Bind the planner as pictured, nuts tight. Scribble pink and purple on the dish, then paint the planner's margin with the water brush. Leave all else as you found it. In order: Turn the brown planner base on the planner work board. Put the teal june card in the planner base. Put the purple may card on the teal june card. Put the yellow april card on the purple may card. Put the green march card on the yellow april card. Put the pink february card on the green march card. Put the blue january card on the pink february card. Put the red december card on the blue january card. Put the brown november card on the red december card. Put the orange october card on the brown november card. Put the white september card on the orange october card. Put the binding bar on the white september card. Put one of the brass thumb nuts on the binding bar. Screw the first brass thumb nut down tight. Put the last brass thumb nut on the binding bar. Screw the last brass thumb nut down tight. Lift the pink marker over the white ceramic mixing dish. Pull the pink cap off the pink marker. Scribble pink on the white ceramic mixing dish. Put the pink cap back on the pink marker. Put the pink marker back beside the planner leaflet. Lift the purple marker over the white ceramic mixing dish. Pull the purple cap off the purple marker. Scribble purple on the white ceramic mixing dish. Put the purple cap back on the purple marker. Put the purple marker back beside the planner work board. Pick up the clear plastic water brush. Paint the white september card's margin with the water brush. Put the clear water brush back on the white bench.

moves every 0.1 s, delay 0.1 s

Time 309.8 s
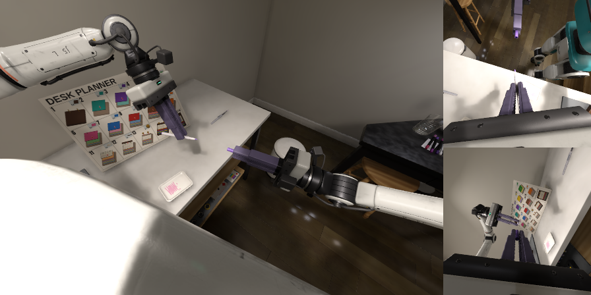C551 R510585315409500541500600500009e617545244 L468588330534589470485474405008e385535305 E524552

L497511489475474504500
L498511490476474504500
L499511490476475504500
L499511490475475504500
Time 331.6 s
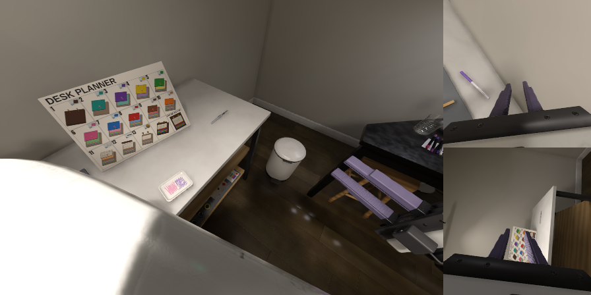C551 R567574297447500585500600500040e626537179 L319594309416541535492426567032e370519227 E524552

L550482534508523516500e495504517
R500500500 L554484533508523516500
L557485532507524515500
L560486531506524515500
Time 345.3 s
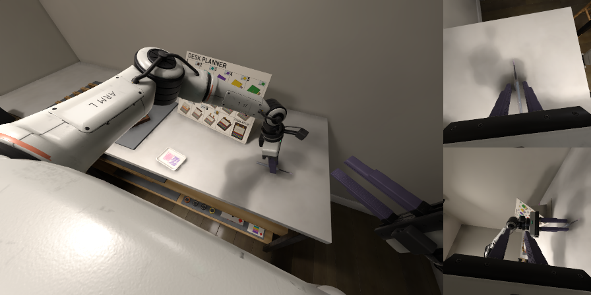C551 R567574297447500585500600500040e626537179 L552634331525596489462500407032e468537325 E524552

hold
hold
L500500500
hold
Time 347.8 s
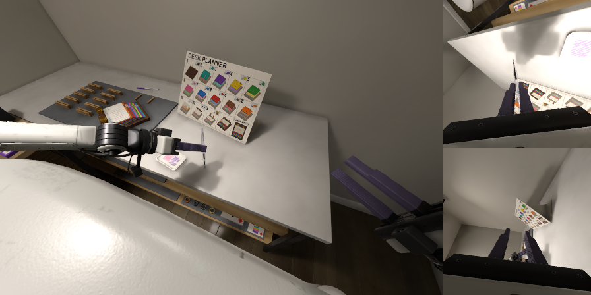C551 R567574297447500585500600500040e626537179 L481607335573557538433546559011e372537284 E524552

L460495495529512500500
L456498498527511500500e493483469
L454501501525509500500e497486481
L461508503520506500500
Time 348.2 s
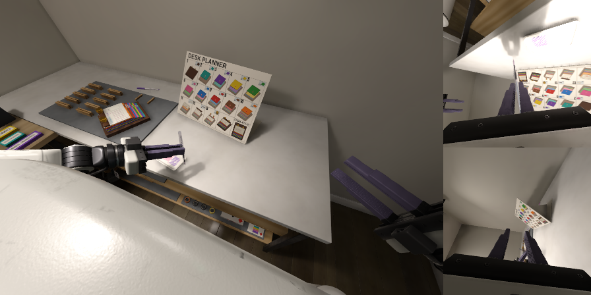C551 R567574297447500585500600500040e626537179 L462605333580539545446515583011e365532264 E524552

L472513504513504500500
L486508503506502500500
hold
L501500500
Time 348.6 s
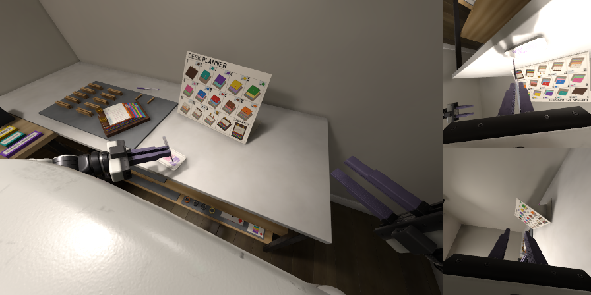C551 R567574297447500585500600500040e626537179 L452609334583531547451500587011e365532263 E524552

hold
hold
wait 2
L500509501e502503511
L501517502500500499500e504505521
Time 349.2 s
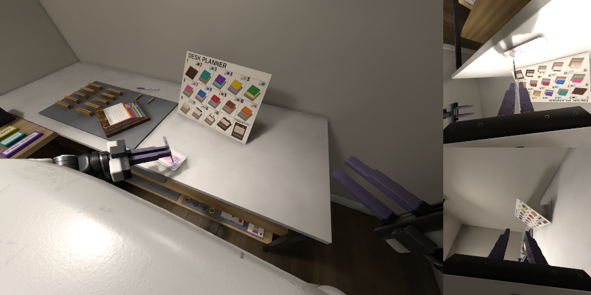C551 R567574297447500585500600500040e626537179 L452609334583531547451500587011e366532265 E524552

L500515502e504505518
L500510501e503503511
hold
L500503500500500501500
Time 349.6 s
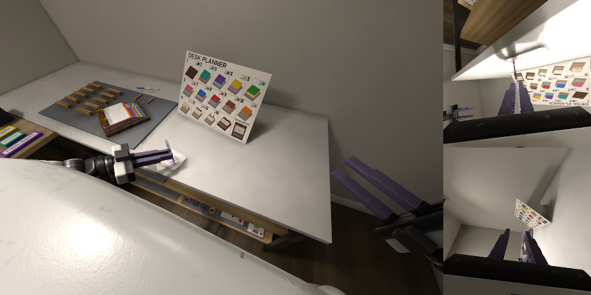C551 R567574297447500585500600500040e626537179 L452614335583530547451500587011e367533271 E524552

hold
hold
L495503503
L490503506
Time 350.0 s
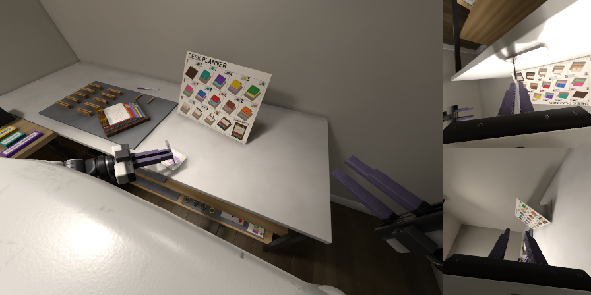C551 R567574297447500585500600500040e626537179 L452614335583530547451500587011e367533271 E524552

L487503507
L486503507
L486503507
L487503508
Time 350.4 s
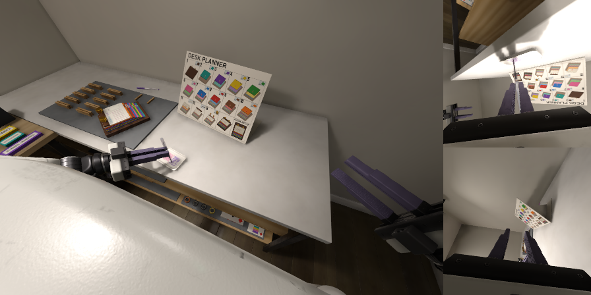C551 R567574297447500585500600500040e626537179 L447614338584529546451501587011e367533271 E524552

L487503508
L488502508e502497503
L487502508
L488502507
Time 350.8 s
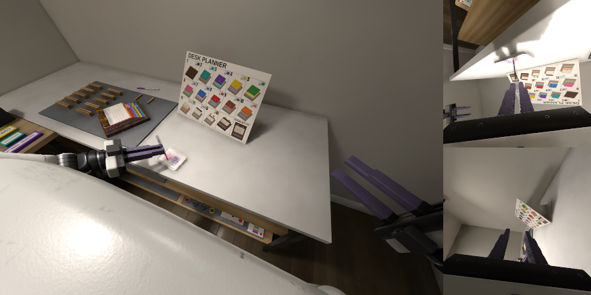C551 R567574297447500585500600500040e626537179 L442614341583530546451500587011e367532272 E524552

L487502507
L488502507
L493501505
hold
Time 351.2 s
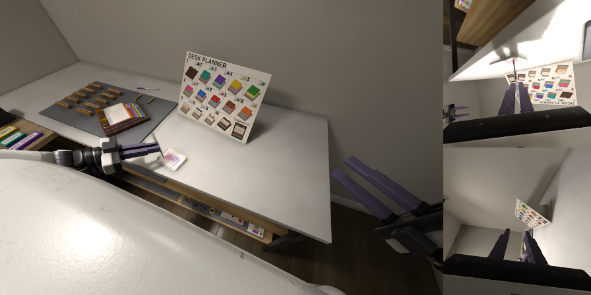C551 R567574297447500585500600500040e626537179 L438614344583530547451500587011e367532273 E524552

L501501503
L503502505
L507502502
L510502496
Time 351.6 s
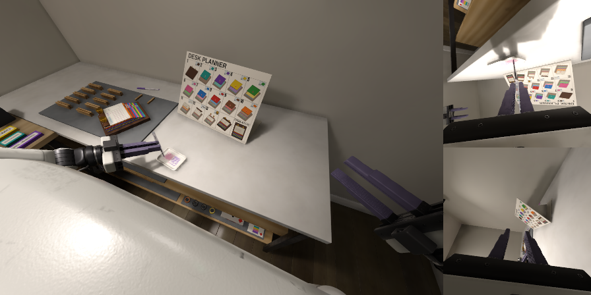C551 R567574297447500585500600500040e626537179 L439614345583530547451500587011e368532273 E524552

L512502493
L512502492
L512502492
L512502492
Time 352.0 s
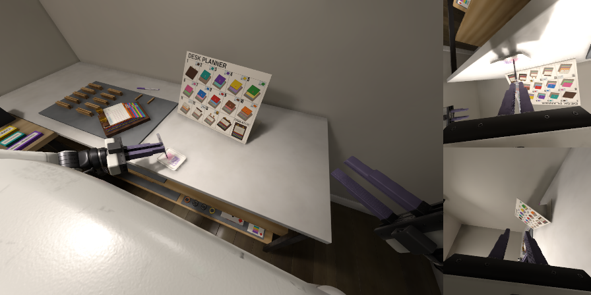C551 R567574297447500585500600500040e626537179 L443614342583530547450499587011e367532273 E524552

L512502492
L512502492
L512502492
L512502492
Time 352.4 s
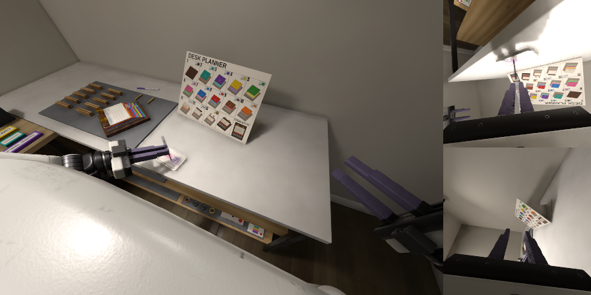C551 R567574297447500585500600500040e626537179 L448614339583530547450500587011e367532273 E524552

L512502492
L511502493
L507502495
L503501498
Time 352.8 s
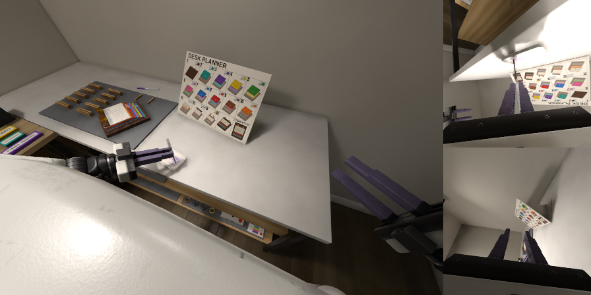C551 R567574297447500585500600500040e626537179 L453615337583530547450499587011e367532273 E524552

L501493499
L501484502498501498500
L504474517495503488500
L507467532491505476500
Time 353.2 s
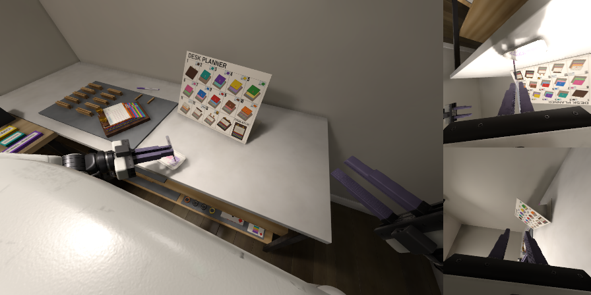C551 R567574297447500585500600500040e626537179 L453610338584529546451504587011e367531271 E524552

L509464538488507471500
L509461538487506470500
R500500500 L509457536486506470500
L509455534484506469500
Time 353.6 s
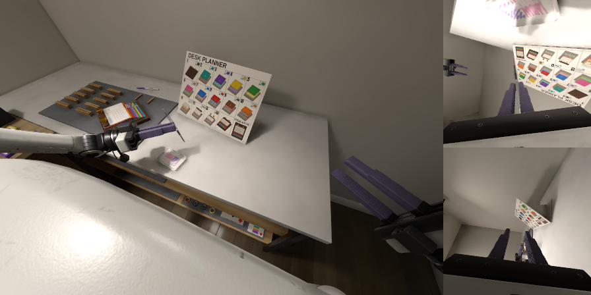C551 R567574297447500585500600500040e626537179 L457593354594497534470538587011e372537285 E524552

L509455532483507470500
L507458528484507472500e521511528
L503474516490504482500
L501491505497501494500
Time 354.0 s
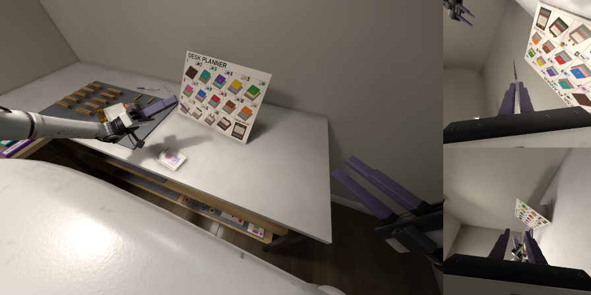C551 R567574297447501585500600500040e626537178 L460574367589463528502564576011e382544300 E524552

L499499499
hold
L500498502499501498500
L500481510492504487500
